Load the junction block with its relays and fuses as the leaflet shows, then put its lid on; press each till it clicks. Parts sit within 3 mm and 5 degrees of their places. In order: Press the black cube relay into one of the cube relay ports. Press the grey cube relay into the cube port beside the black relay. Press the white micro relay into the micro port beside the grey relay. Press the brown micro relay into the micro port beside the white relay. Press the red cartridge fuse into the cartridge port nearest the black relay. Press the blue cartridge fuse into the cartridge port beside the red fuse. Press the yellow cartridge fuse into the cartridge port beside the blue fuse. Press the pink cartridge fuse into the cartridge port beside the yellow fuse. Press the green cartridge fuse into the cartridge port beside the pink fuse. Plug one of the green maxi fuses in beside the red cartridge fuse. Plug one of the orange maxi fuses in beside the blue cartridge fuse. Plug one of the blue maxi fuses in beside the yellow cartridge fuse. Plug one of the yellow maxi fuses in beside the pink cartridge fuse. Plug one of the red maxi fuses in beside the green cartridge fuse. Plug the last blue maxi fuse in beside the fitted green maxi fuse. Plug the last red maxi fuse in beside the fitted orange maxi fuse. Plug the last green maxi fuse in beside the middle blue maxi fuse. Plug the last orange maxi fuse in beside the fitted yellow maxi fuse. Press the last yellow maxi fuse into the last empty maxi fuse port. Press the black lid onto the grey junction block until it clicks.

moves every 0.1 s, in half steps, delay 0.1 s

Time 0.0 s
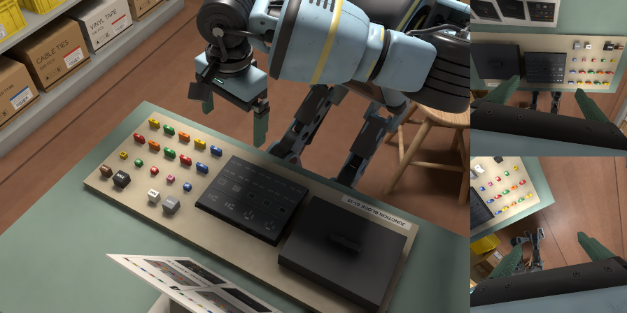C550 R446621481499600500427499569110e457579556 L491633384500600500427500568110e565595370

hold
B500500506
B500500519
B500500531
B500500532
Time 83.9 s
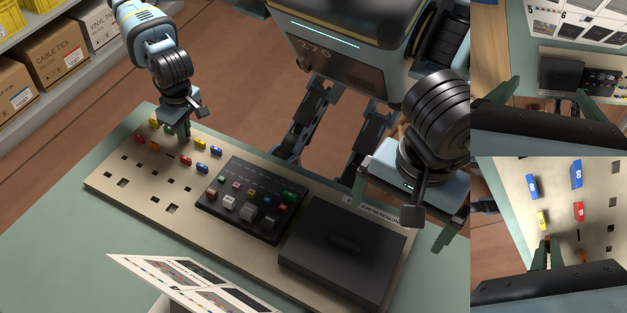C550 R458695435498600500447499415008e425631503 L548633333500600500421500561110e616604360

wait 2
R500490500
R500478500
R500466500
R502460499
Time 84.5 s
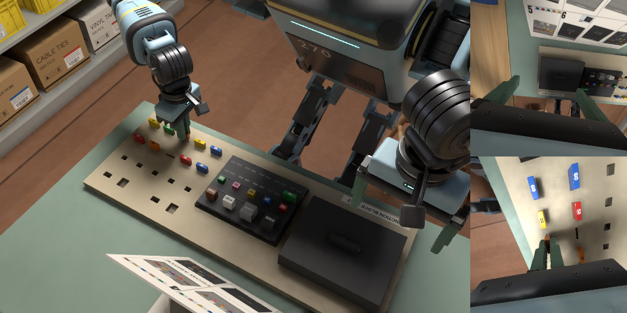C550 R458691435498600500447499415008e425629503 L548633333500600500421500561110e616604360

R508462494
R518466486e505478479
R532470471e509476461
R550474458e516482437
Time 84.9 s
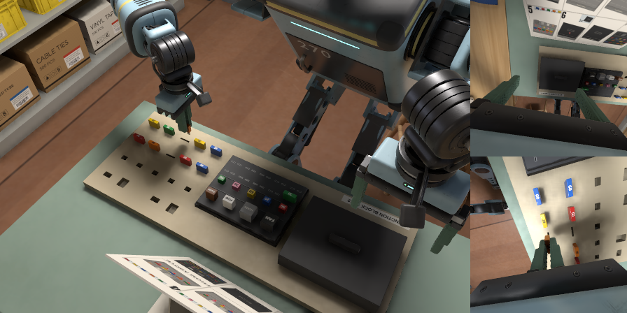C550 R462683431498600500447499415008e426625499 L548634333500600500421500561110e616604360

R567484442e526484416
R578496434
R584500428
R584502428
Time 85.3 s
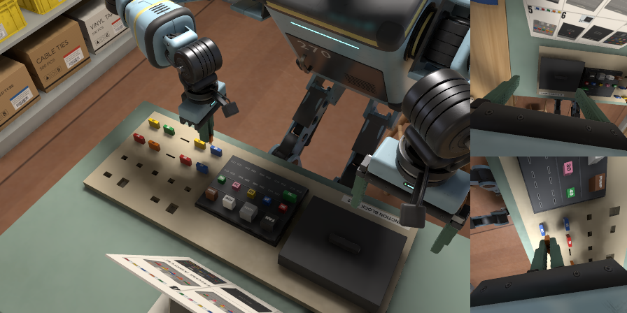C550 R478681417498600501447500415008e433623479 L548633333500600500421500561110e616604360

R584500428e556492409
R584500428
R584498428
R582500432
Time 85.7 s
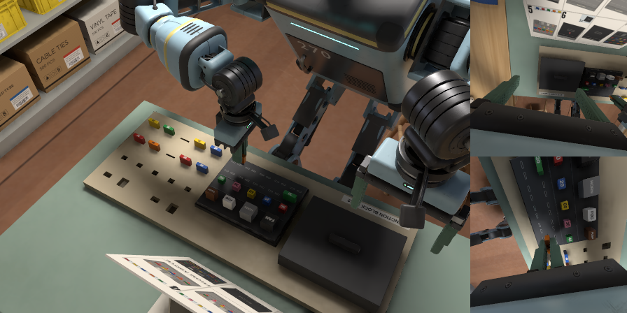C550 R497681401498600501447499415008e447622459 L548633333500600500421500561110e616604360

R568508441
R554516453e554510453
R535522468e539508468
R520524483
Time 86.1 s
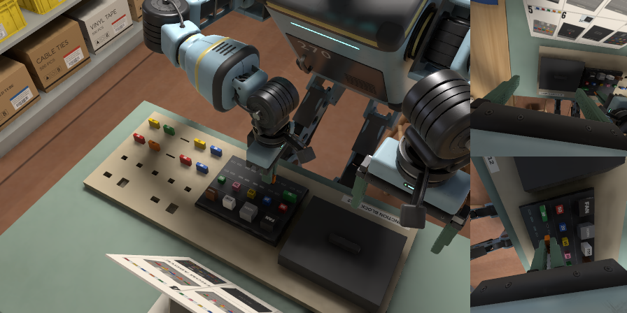C550 R509684391498600500447499415008e459624448 L548633333500600500421500561110e616604360

R510520493
R504514498
R499508498
hold
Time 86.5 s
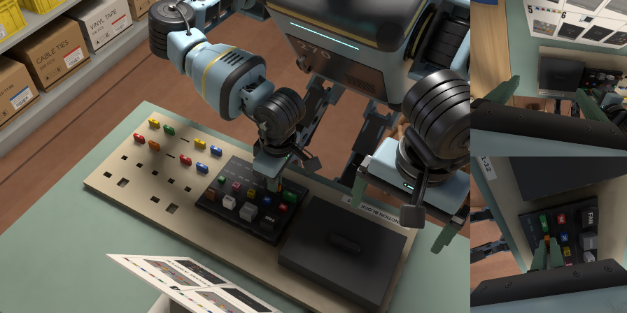C550 R510688390498600500447499415008e460626447 L548633333500600500421500561110e616604360

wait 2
R500502500
R501504502
R501508502
R500512500
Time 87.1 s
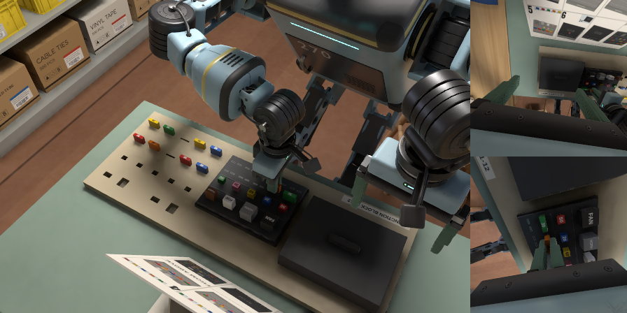C550 R510688390498600500447499415008e460627447 L548633333500600500421500561110e616604360

R500518500
R498524501
R498526501
R498528501
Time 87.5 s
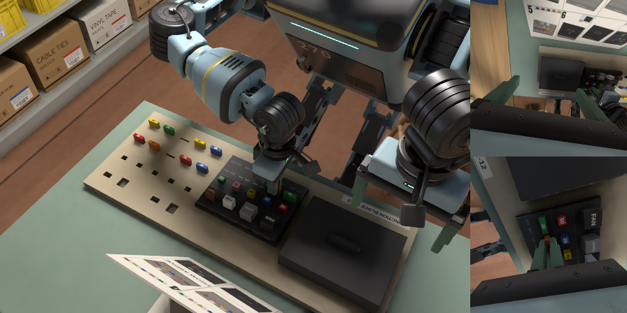C550 R510690390498600499447498415008e460629447 L548633333500600500421500561110e616604360

R500522500
hold
hold
R498512501
R498504501502500499512
